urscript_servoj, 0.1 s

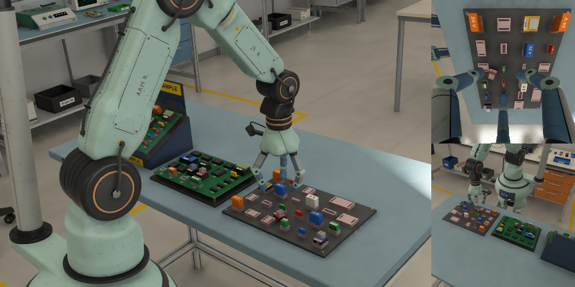R joints 10 20 115 3 38 18, 419 -70 89, 0 1 -100, 87 -50 -1, 60, tips 0 -45 147, 30 17 147, -30 17 147. Torso joints 286. Base. Camera -464 -789 740, 62 66 -43, 69 -71 -9
servoj([0.1678, 0.3524, 2.0053, 0.0530, 0.6626, 0.3136])
rq_move(148)
set_thumb([0.000, -0.045, 0.147])
set_index([0.030, 0.017, 0.147])
set_middle([-0.030, 0.017, 0.147])
set_torso([0.286])
set_base([0.000, 0.000, 0.0000])

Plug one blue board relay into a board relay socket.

servoj([0.2826, 0.3815, 1.9613, 0.0565, 0.6798, 0.1962])
rq_move(187)
set_thumb([0.000, -0.033, 0.147])
set_index([0.020, 0.011, 0.147])
set_middle([-0.020, 0.011, 0.147])
